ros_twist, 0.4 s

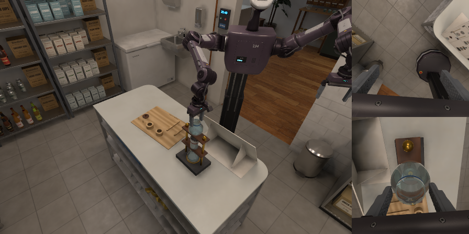R 613 -247 358, 0 0 -100, 80 -60 0, 65. L 482 395 534, 0 0 -100, 0 -100 0, 110. Base. Camera 1441 -170 1087, -74 -18 -65, -23 97 0

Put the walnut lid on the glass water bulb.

right_twist: {linear: {x: -0.024, y: -0.032, z: 0.114}, angular: {x: 0.00, y: 0.01, z: 0.00}}
right_gripper: {position: 0.035}
left_twist: {linear: {x: 0.000, y: 0.001, z: 0.000}, angular: {x: 0.00, y: 0.00, z: 0.00}}
left_gripper: {position: 0.110}
cmd_vel: {linear: {x: 0.000, y: 0.000}, angular: {z: 0.000}}
